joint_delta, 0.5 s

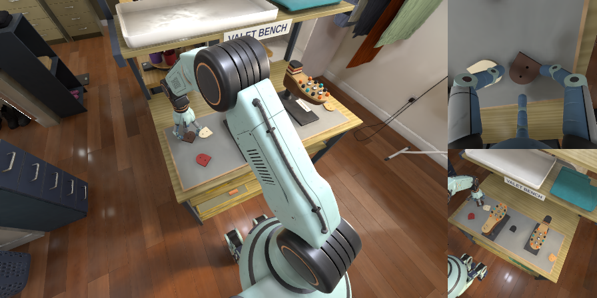R joints -13 40 81 -3 51 -34, 553 134 53, 0 -1 -100, 65 76 0, 68, tips 0 -42 147, 36 21 147, -37 21 147. Torso joints 266. Base. Camera 37 181 661, 49 -22 -84, -41 -91 0

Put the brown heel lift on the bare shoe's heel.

R495512502503483376500t500500500i500500500m500500500 B500500500
